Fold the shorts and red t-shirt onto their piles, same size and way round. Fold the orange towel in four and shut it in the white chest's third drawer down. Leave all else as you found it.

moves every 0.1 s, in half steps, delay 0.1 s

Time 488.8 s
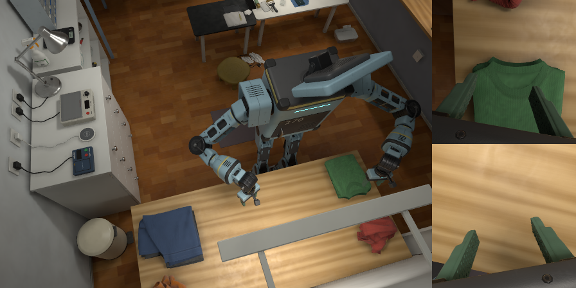C564 R544883352511598486423500436068e481839410 L707879371502598481400500491069e742820452

L503474419497486498500
L501474418496488500500
L501474418496488500500e470494434
L504474418498488499500e468490433
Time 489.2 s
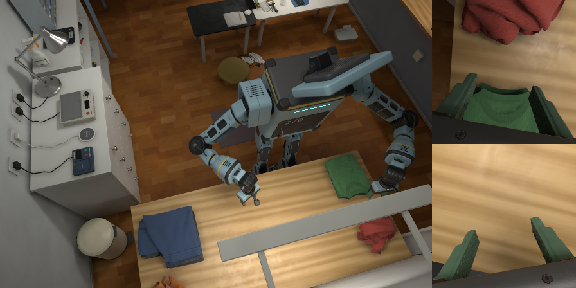C564 R544883352511598486423500436068e481839410 L708874354504598479402500481069e736822438

L503476422498488499500e464490436
L502480428497488498500e462490444
L503476431496488500500
L503480438497490501500
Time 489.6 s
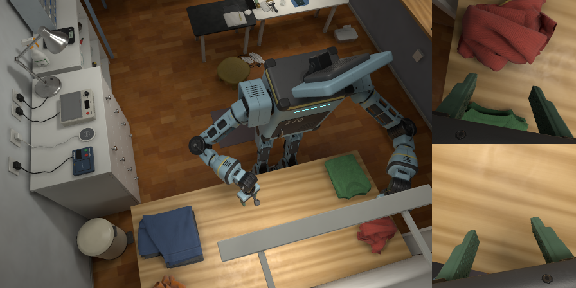C564 R544883351511598486423500436068e481839410 L708869337507597478404500472069e729819424

L502486447498492499500
L501486456497494498500
L500490474
hold
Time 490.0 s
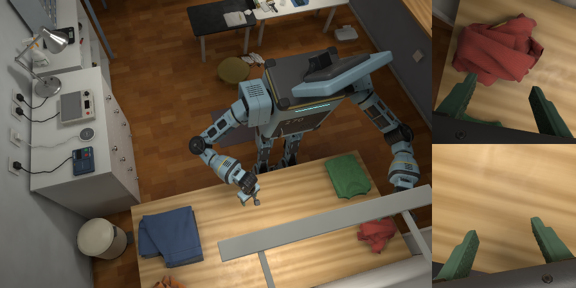C564 R544883352511598486423500436068e481839410 L709865327508597477406500467069e721817415

L500500500500500500500
hold
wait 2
R500498500 L500498500
R500496500e496502495 L500496500e511504497
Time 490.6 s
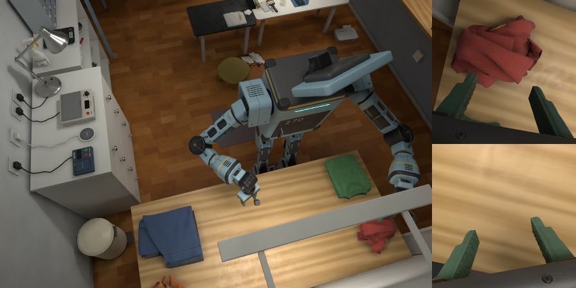C564 R544883352511598486423500436068e481839410 L709865326508597477406500467069e720817414

Re494506491 Le519512495
R500500500e493512489 L502500501e522522495
Re491512488 Le523520493
Re491514485 L501492498e521524492
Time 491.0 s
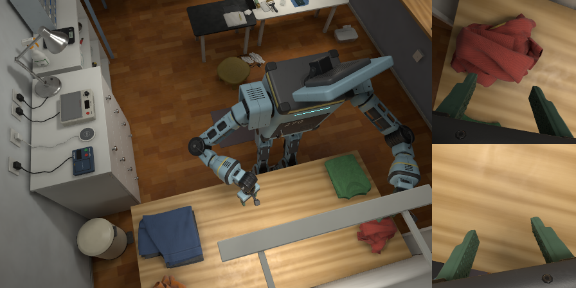C564 R544883352511599487423500436068e480840408 L709865327508597478406500467069e723819413

Re491518485 Le521530489
Re490522482 Le521532489
Re491524480 Le519534488
R500498500e493526481 Le516534486
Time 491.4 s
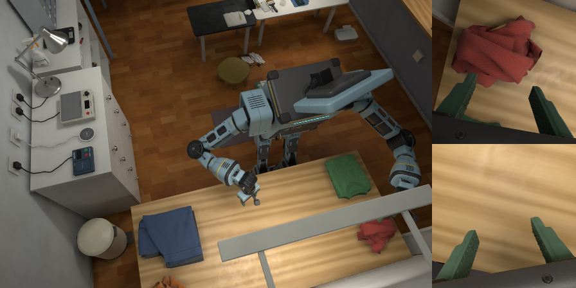C564 R544883352511598486423500436068e478844405 L709865326508597477406500467069e728825411

Re493526481 L500496500e513534487
R500500500e495526481 Le511534486
Re495526481 L498500499e508532486
Re497528482 Le508530486
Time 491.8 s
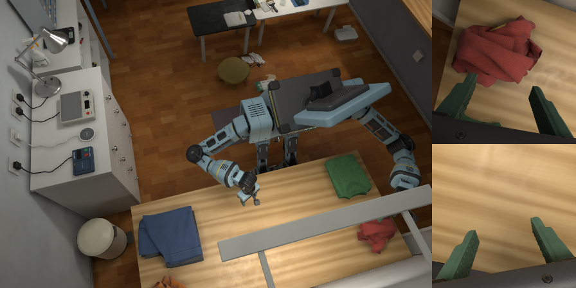C564 R544883352511598486423500436068e477850401 L709865327508597477406500467069e731833408

R500500500e498528480 L500502500e506530487
R499502502e499526483 Le505528489
Re499520486 Le504522490
Re500516488 Le503516492
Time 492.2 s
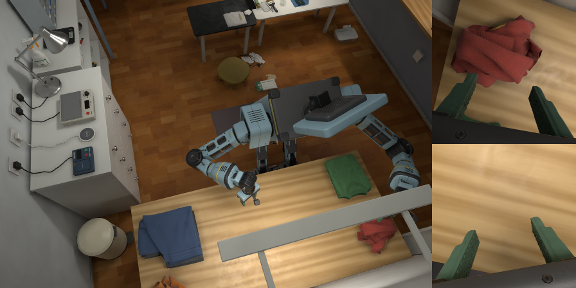C564 R544883352511598486423500436068e476856397 L709865327508597477406500467069e732839406

R500502500e499512490 L500502500e501512494
Re500510493 Le500510496
L500504500
hold
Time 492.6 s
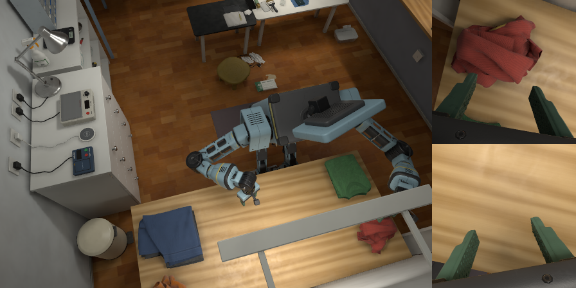C564 R544883352511598486423500436068e476858395 L709865327508597477406500467069e732842404

hold
hold
L500502500
hold
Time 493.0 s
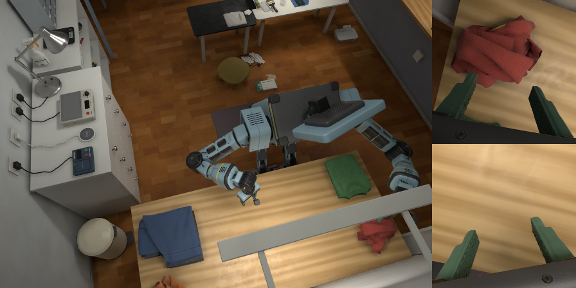C564 R544883352511598486423500436068e476858394 L709865327508597477406500467069e732842404

L498504496500496500500
L495510492497490498500
L490516489495484497495
L488518485495480497500
L485520482493478496492
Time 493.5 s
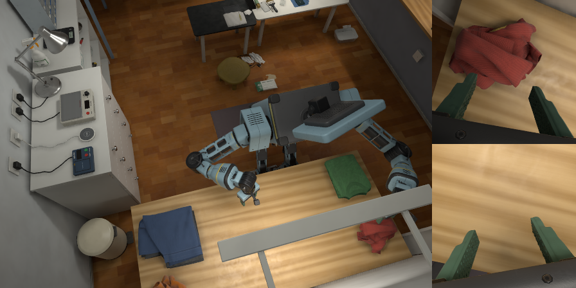C564 R544883352511598486423500436068e476859394 L708867325511596476408501460068e731844403

L485524482491476495500
L484526481490474496495
L484526481490472496500
L482526480491472495495
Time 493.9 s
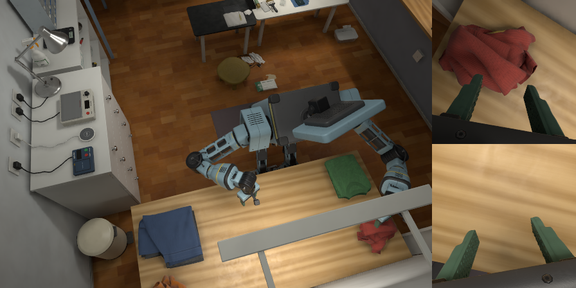C564 R544883352511598486423500436068e476859394 L705872321518595473417500445055e728846400

L480528478491472495500
L480528478490470494495
L483528478490468494500
L482528480491470495496
